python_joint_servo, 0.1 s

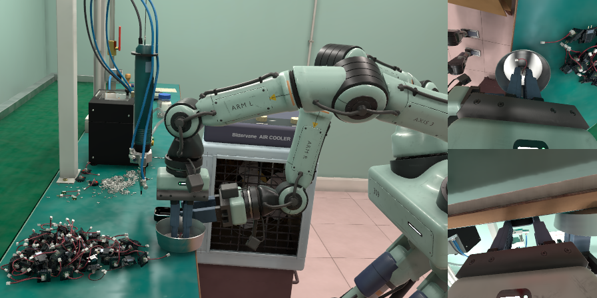R joints -41 71 -21 98 -142 67 168, 514 41 18, 98 -6 -20, 6 100 0, 43. L joints -2 59 11 48 -33 69 -73, 530 146 24, 0 1 -100, 100 1 0, 11. Torso joints 272. Camera 567 1010 451, -12 -95 -28, -99 10 7
right.servo_j([-0.712, 1.231, -0.360, 1.713, -2.470, 1.168, 2.931])
right.gripper.move(0.043)
left.servo_j([-0.026, 1.031, 0.194, 0.846, -0.575, 1.212, -1.282])
left.gripper.move(0.011)
torso.move(0.272)

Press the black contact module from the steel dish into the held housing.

right.servo_j([-0.712, 1.231, -0.360, 1.714, -2.470, 1.165, 2.930])
right.gripper.move(0.040)
left.servo_j([-0.026, 1.033, 0.194, 0.846, -0.575, 1.211, -1.282])
left.gripper.move(0.008)
